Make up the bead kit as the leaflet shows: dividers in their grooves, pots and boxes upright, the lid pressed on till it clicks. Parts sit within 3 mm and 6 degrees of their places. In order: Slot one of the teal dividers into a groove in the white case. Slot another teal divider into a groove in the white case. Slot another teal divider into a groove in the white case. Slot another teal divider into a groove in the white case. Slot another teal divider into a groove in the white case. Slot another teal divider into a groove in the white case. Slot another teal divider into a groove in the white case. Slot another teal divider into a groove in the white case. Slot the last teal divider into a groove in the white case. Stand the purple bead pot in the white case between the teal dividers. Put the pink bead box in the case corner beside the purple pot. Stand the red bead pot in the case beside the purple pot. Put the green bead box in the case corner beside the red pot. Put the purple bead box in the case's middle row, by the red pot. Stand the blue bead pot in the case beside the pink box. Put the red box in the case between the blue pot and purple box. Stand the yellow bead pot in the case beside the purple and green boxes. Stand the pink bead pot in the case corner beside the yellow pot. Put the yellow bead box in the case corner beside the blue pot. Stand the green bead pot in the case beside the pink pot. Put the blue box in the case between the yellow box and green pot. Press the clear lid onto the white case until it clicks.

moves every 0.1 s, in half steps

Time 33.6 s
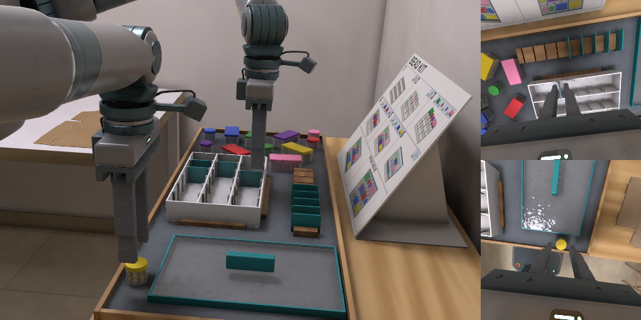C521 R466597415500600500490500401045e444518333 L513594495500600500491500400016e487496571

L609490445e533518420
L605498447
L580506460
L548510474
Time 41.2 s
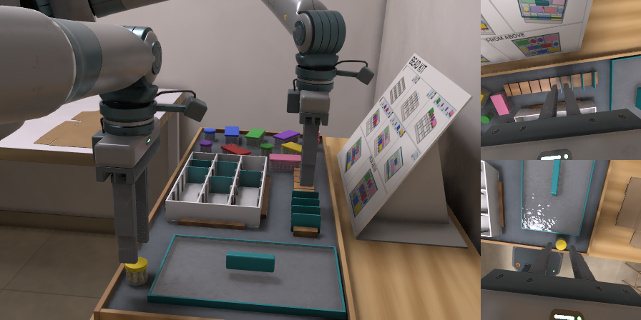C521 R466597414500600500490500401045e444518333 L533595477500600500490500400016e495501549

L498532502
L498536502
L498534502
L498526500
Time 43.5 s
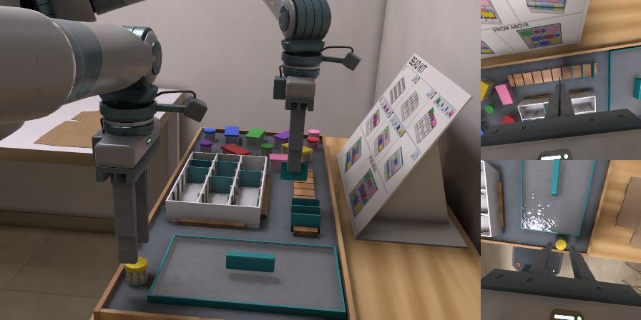C521 R466597414500600500490501401045e444518333 L525590480500600500491500400001e492496555

L388496545e475474560
L409506537e482484545
L436512525
L465514515
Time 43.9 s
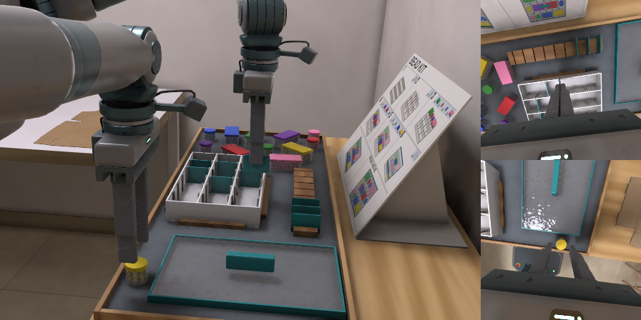C521 R466597415500600500490500401045e444518333 L509590487501600500490500400001e489492564

hold
hold
hold
hold
L498502502
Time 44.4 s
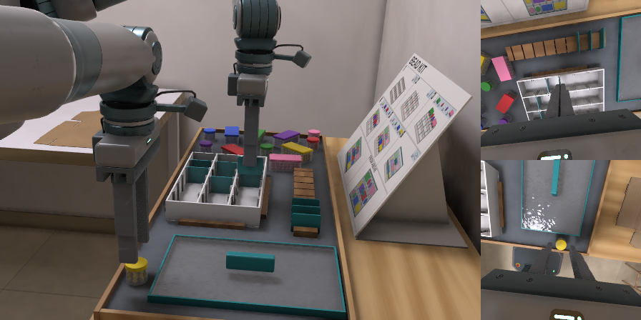C521 R466597415500600500490500401045e444518333 L507591487500600500491500400001e488492564

L498506502
L498512502
L498518500
L498522500
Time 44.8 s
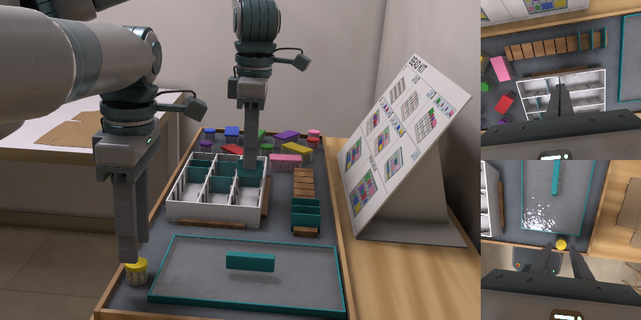C521 R466597415500600500490500401045e444518333 L507593488500600500491500400001e489494564

L498526500
L498530502
L498532502
L498530502
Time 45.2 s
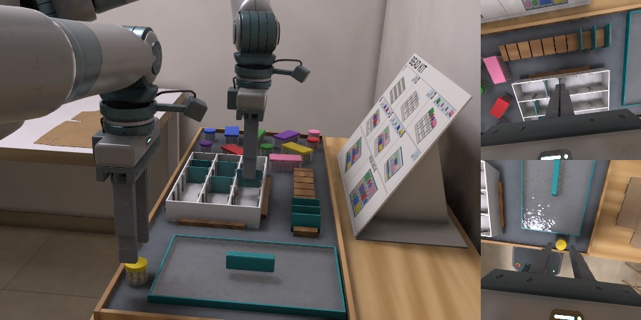C521 R466597415500600500490500401045e444518333 L507598488500600500490500400001e490497564

L498524500
L498518500
L498512500498500498515
L498506502
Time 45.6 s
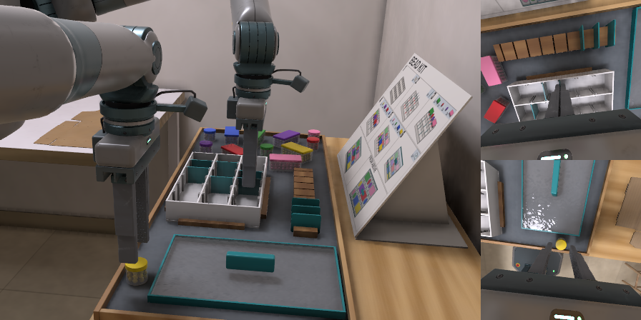C521 R466597415500600500490500401045e444518333 L507602487500600500490500400001e491499563

L498502502
L498500502500500500500
L498496500
L498484500
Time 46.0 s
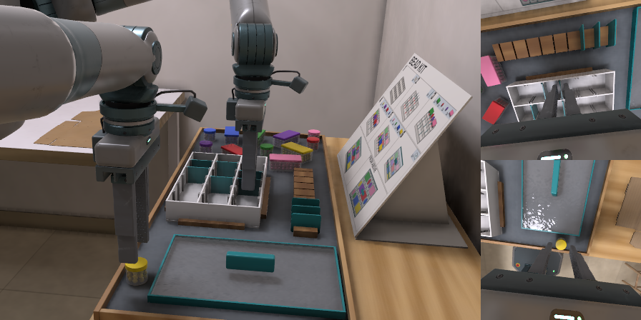C521 R466597415500600500490500401045e444518333 L507603487500600500491500400016e491500564

L500470500e494482498
L504458498
L513456491
L534460475
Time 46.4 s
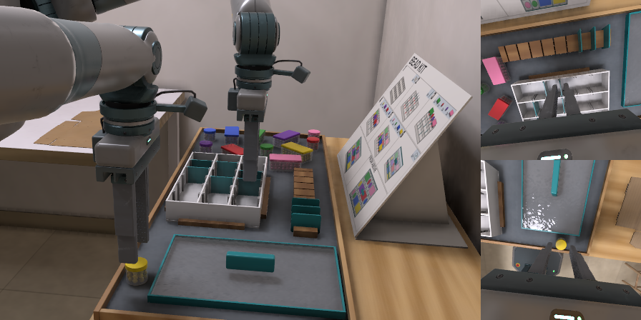C521 R466597415500600500490500401045e444518333 L508597487500600500490500400016e490496564

L558472457
L583484439
L596494428e528522410
L592498429
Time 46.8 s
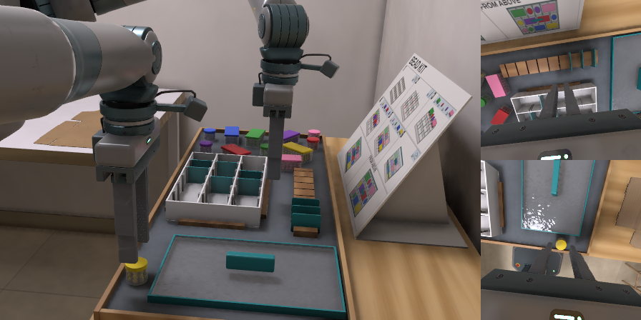C521 R466597415500600500490500401045e444518333 L520594478500600500490500400016e493498554

L577500440
L553504460
L532508479
L515508491
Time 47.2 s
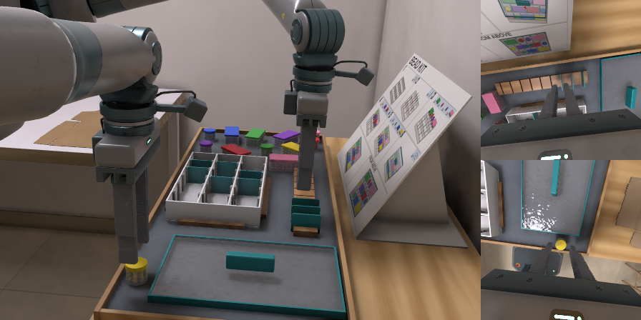C521 R466597414500600500490500401045e444518333 L531594470499600500491500400016e496501543

hold
hold
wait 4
L500498502
hold
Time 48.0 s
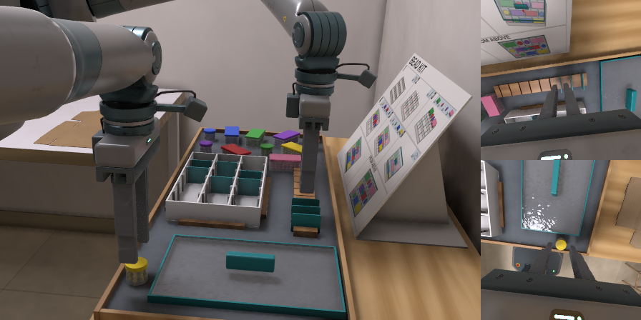C521 R466597414500600500490500401045e444518333 L532595469500600500490500400016e496502542

hold
L498498502
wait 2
L498508502
L498520502
L498532502
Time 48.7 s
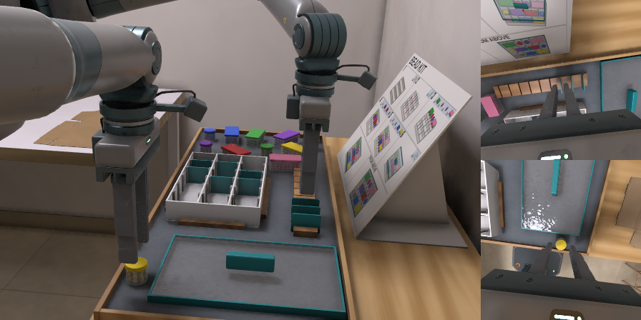C521 R466597414500600500490500401045e444518333 L532596469500600500490500400016e496503542

L498536502
L498532502
L498526502
L498516502
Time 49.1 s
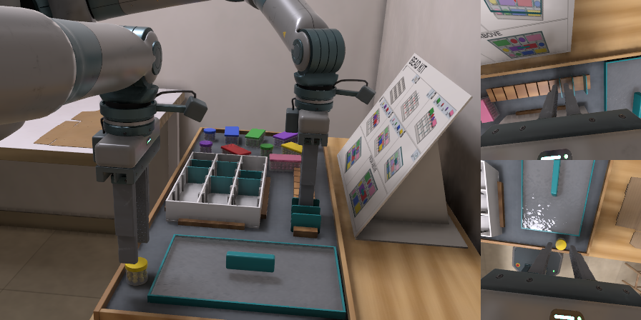C521 R466597414500600500490500401045e444518333 L532602469500600500491500400016e497506542

L498506502500500500484
hold
hold
hold
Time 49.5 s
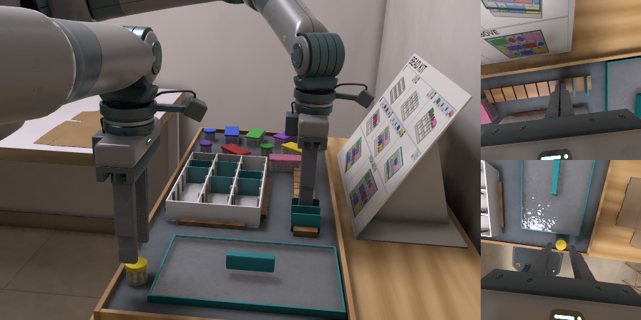C521 R466597414500600500490500401045e444518333 L532603469500600500491500400001e497507542

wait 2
L498496502
L498488502
L498474502
L498452502
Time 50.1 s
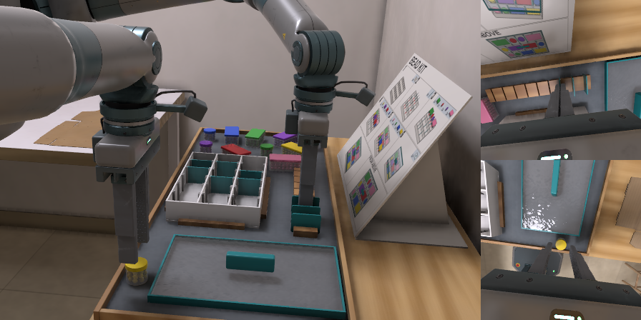C521 R466597414500600500490500401045e444518333 L532602469500600500490500400001e497506542

L496438502e492466499
L480436504
L459444509
L420462517
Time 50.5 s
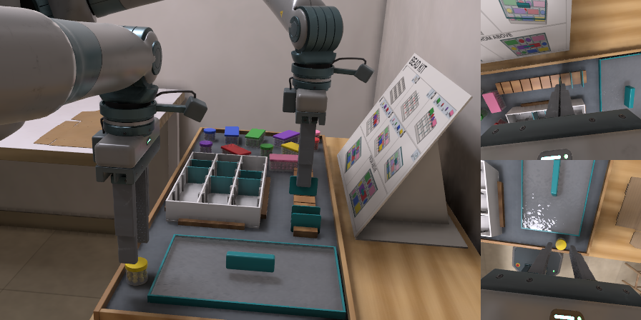C521 R466597414500600500490500401045e444518333 L530593469500600500491500400001e495499544

L390474523
L365486529e480460546
L353494532e479460540
L349498532e479464534
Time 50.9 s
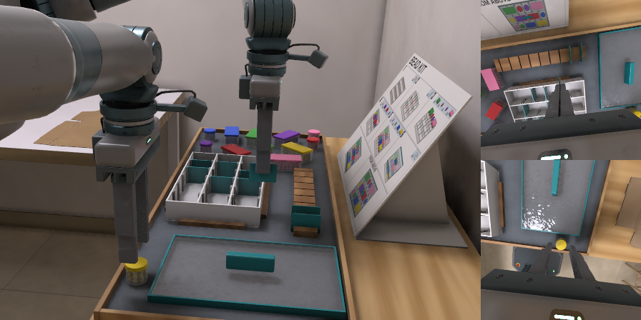C521 R466597415500600500490500401045e444518333 L509589474501600500491500400001e491491552

L351500532e482470527
L365502529e486478519
L385506527e491484509
L418512519
